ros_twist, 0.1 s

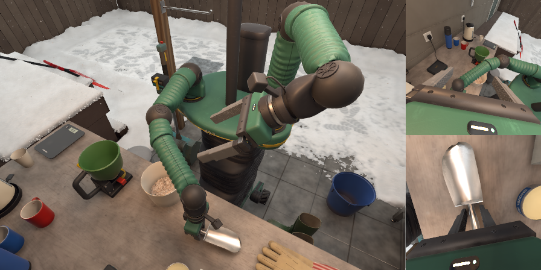R 521 149 904, 0 -1 -100, 97 23 0, 36. L 462 182 1383, 24 -75 -62, -94 -33 3, 110. Base. Camera 753 383 1750, -55 -43 -71, -56 83 -6

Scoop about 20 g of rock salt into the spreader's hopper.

right_twist: {linear: {x: -0.005, y: -0.004, z: 0.002}, angular: {x: 0.11, y: 0.06, z: 0.00}}
right_gripper: {position: 0.036}
left_twist: {linear: {x: 0.000, y: 0.000, z: 0.000}, angular: {x: 0.00, y: 0.00, z: 0.00}}
left_gripper: {position: 0.110}
cmd_vel: {linear: {x: 0.000, y: 0.000}, angular: {z: 0.00}}
